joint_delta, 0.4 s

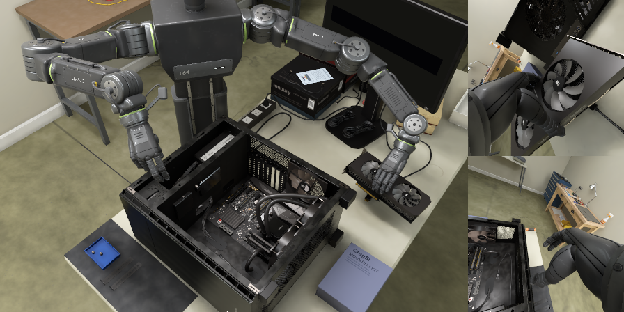R joints 117 48 -102 99 86 -63 58, 586 -165 462, 0 23 -97, 100 0 0, 60, tips 13 3 105, 20 75 106, 5 75 106, -8 34 55, -17 33 50. L joints 67 63 -94 43 143 -60 -106, 519 523 140, 13 7 -99, -48 88 1, 81, tips 13 8 103, 17 -98 98, 4 -97 101, -11 -97 97, -24 -91 83. Torso joints 780. Base. Camera 1245 -114 1169, -67 13 -73, 21 98 -2

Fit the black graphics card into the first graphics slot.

R501502500501500500499499t500500500i500500500m500500500r500500500l500500500 L518520488549466518513497t496471502i501513505m500511502r500506503l500500500 B500500500
